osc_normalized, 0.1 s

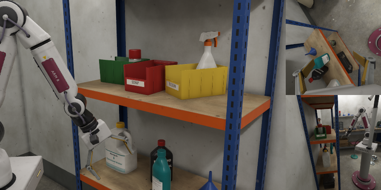R 450 57 296, 46 6 -88, -82 -34 -46, 140. Camera 469 -910 814, 8 96 -25, 100 -9 -1

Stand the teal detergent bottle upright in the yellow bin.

[0.066, 0.067, -0.061, -0.098, -0.075, 0.213, -0.94]
